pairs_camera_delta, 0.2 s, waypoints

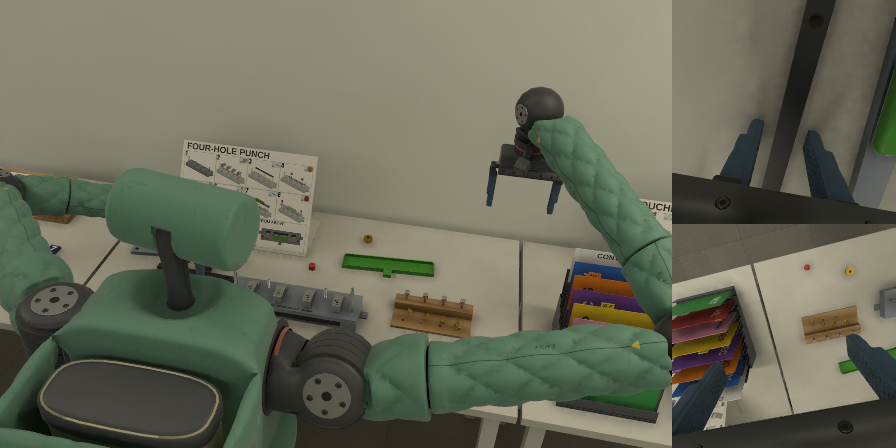R 376 -43 1410, -2 81 58, -98 -14 16, 110. L -378 139 1989, -2 81 59, 25 -56 79, 38. Base. Camera 1296, 2 -81 -59

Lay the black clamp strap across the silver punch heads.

R: position x=+0 y=+0 z=+0 | L: position x=+0 y=+0 z=+0 grip=-38 | base forward=+0 left=+0 turn_left=+0.0
